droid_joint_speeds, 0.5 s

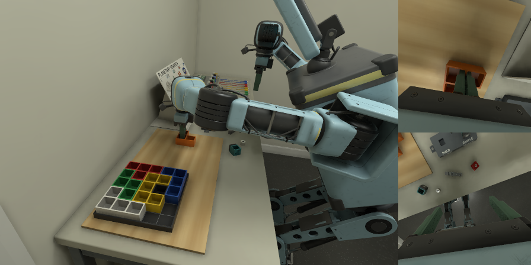R joints 152 43 -81 129 -55 98 -90, 330 -157 1039, 0 0 -100, 0 -100 0, 110. L joints 131 18 -105 78 100 -80 67, 586 84 833, 0 0 -100, 14 -99 0, 3. Torso joints 320. Base. Camera 297 796 1290, 25 -83 -49, -94 -32 6

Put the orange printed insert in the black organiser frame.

[0.00, 0.00, 0.00, 0.00, 0.00, 0.00, 0.00, 0.00, 0.13, 0.09, 0.09, 0.07, 0.07, -0.15, 0.10, 1.00, 0.000, 0.000, 0.000, 0.000]
